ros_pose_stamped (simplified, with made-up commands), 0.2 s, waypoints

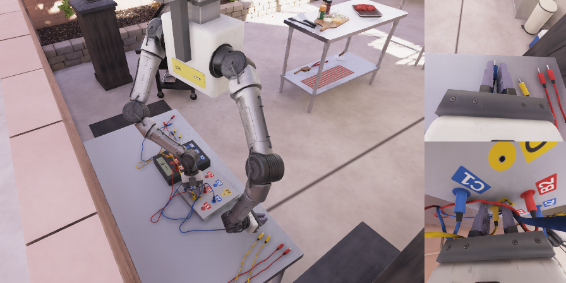R 264 184 53, 27 37 -89, -81 59 0, 25. L 142 499 45, -82 32 -48, 36 93 0, 11. Base. Camera 768 846 1163, -50 -53 -68, -71 70 -2
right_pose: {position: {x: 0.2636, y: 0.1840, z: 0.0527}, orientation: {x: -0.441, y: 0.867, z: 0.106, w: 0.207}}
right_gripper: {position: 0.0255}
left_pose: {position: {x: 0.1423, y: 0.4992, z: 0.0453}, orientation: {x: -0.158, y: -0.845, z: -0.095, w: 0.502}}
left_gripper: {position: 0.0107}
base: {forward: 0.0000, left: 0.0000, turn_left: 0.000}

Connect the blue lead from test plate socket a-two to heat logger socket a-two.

right_pose: {position: {x: 0.2641, y: 0.1835, z: 0.0525}, orientation: {x: -0.440, y: 0.867, z: 0.107, w: 0.207}}
right_gripper: {position: 0.0259}
left_pose: {position: {x: 0.1414, y: 0.4846, z: 0.0861}, orientation: {x: -0.163, y: -0.865, z: -0.086, w: 0.467}}
left_gripper: {position: 0.0000}
base: {forward: 0.0001, left: 0.0000, turn_left: -0.001}
